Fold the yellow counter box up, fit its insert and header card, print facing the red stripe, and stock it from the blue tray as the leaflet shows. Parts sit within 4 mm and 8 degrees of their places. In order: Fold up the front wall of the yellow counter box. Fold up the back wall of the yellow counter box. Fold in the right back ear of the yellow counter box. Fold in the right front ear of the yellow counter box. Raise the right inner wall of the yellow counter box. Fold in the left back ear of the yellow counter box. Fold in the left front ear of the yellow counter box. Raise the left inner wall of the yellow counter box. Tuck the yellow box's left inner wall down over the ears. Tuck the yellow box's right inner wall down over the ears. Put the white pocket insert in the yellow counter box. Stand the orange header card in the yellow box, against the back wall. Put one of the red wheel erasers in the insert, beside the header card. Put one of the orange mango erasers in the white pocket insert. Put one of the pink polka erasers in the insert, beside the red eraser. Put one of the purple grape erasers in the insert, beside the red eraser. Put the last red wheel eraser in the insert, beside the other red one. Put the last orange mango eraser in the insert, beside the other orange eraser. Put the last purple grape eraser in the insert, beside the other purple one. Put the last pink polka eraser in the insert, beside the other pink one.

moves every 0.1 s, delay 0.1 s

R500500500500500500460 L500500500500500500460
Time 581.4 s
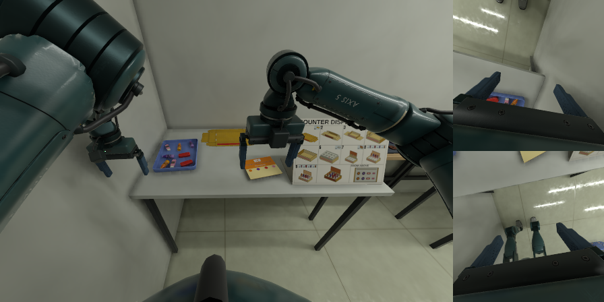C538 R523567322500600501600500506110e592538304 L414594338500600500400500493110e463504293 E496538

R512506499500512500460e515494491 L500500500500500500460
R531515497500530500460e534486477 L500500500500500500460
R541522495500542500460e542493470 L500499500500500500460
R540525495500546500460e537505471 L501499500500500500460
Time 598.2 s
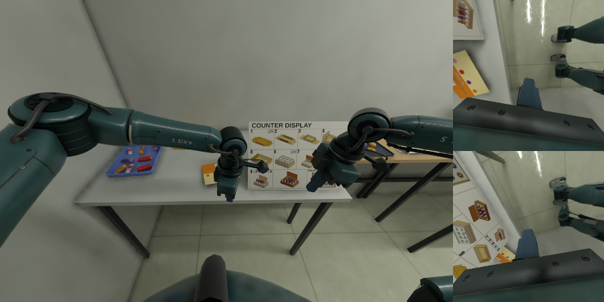C538 R562587321474596506483501401000e626530262 L507606320499600496474496404000e437531306 E496538

R512485504500510509500 L558506502499500500500
R505495502500504503500 L546509502499500500500
L526507502
R499500500 L509502501
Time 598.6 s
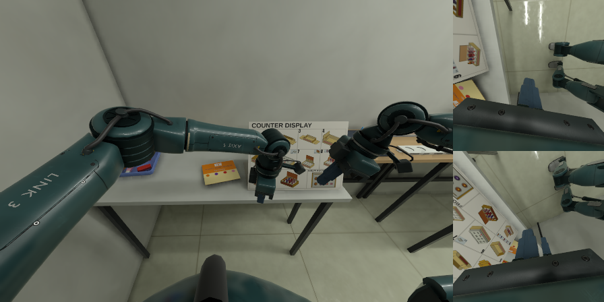C538 R565583322467594509474500404000e628533257 L527609320498600495474494404000e457536304 E496538

hold
hold
hold
hold
L499500501
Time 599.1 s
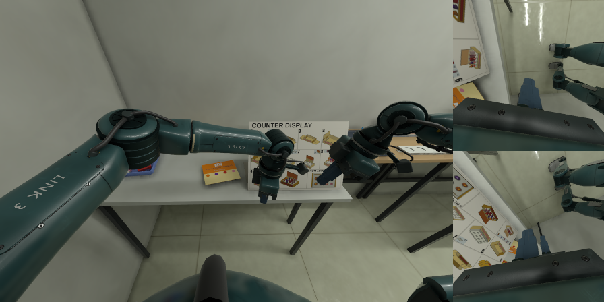C538 R565583322467594509474500403000e628533257 L527609320499600495474495404000e457536305 E496538

hold
hold
hold
R500498500 L500498500
R500491500e500491500 L500491500e500490500
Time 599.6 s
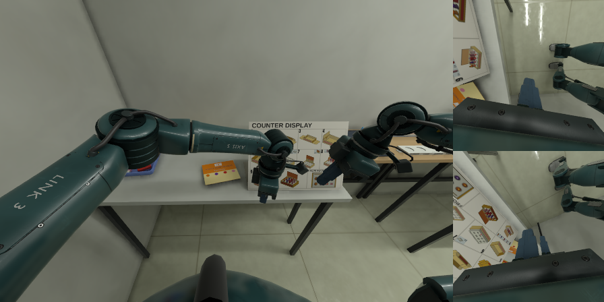C538 R565583322467594509474500403000e628533257 L527609320499600495474495404000e457536305 E496538

R500483500e500482500 L500484500e500481500
R500481500e500479500 L500481500e501479500
R500485500e500483500 L500485500e500484500
R500491500 L500491500e500491500
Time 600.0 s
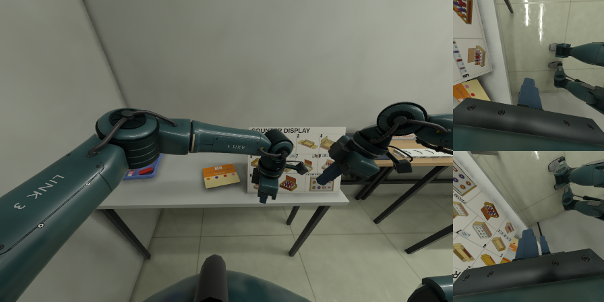C538 R565584322467594509474500403000e628533257 L527609320499600495474495404000e457536305 E496538

hold
hold
hold
hold
hold
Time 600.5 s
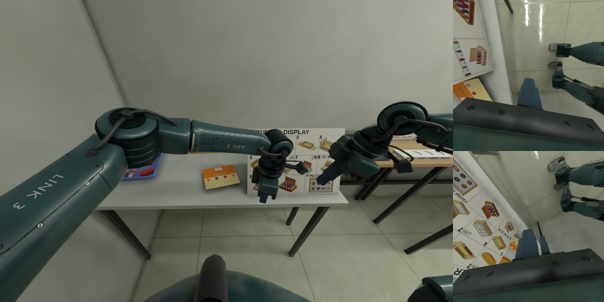C538 R565583322467594509474500403000e628533257 L527609320499600495474495404000e457535305 E496538

B504502502
B511506506
B521510511
B531515516
B539519521
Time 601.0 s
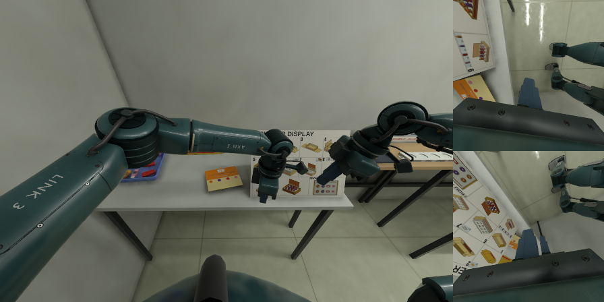C538 R565583322467594509474500403000e627533260 L527609320498600496474495404000e455535307 E496538

B546523525
B552526528
B557529531
B559530532
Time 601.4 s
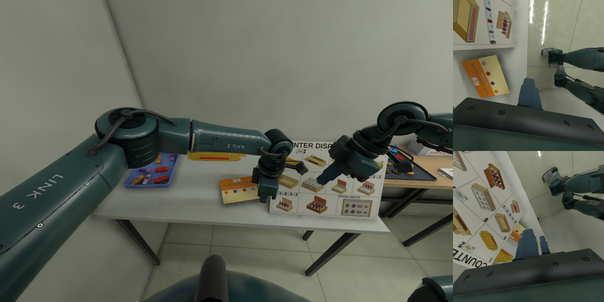C538 R565583322467594509474500403000e626533262 L526609320498600496474495404000e454535307 E496538

B561531533
B561531533
B560530533
B556529531
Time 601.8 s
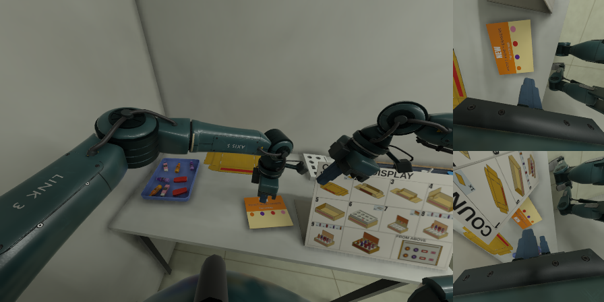C538 R565583321467594509474500403000e626533261 L527609320499600495474495404000e454535307 E496538

B552526528
B546523525
B540520522
B531516517
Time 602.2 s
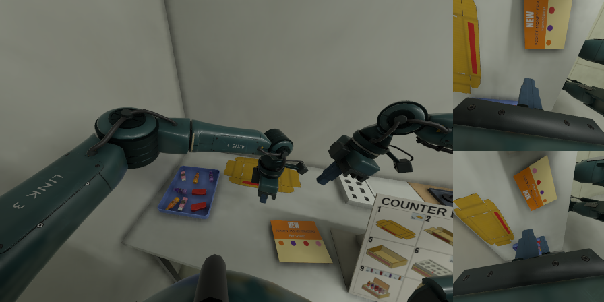C538 R565583321468594509474500403000e627533259 L527609320499600495474495404000e455535306 E496538

B522511512
L501499499500500500500 B513506507
hold
hold
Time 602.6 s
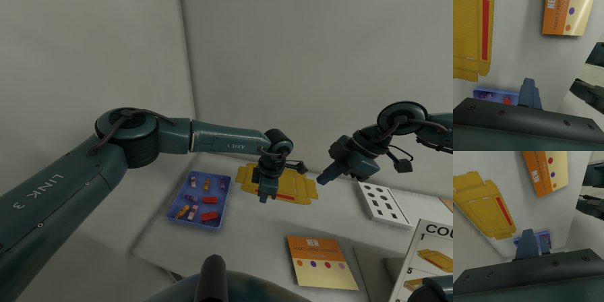C538 R565583321468594509474500403000e628533257 L527609320499600495474495404000e457535304 E496538

L500500499
hold
hold
hold
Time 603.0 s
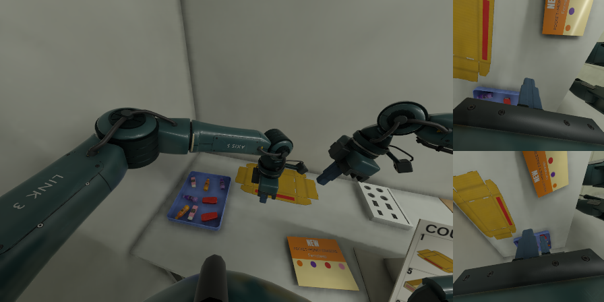C538 R565583322467594509474500403000e628533257 L527609320499600495474495404000e457535305 E496538

hold
E499500
E486507
E460519
E434531
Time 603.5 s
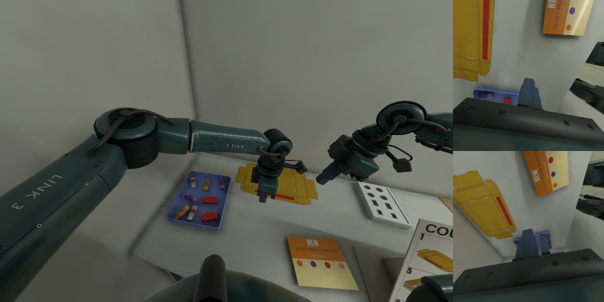C538 R564583322467594509475500403000e628533258 L525609321499600495475495403000e456535304 E495538

E423536
E436530
hold
hold
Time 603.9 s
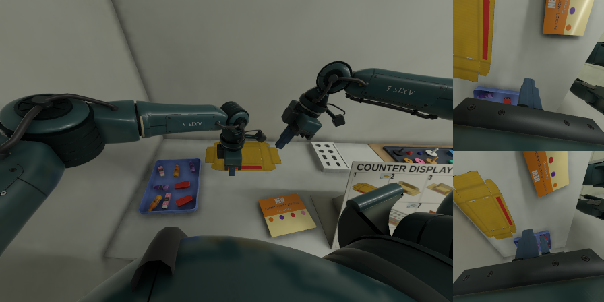C546 R532580340466594498505500400000e612530298 L496606327500600495505495400000e435532290 E478546

hold
hold
hold
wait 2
R495510526 L501528501
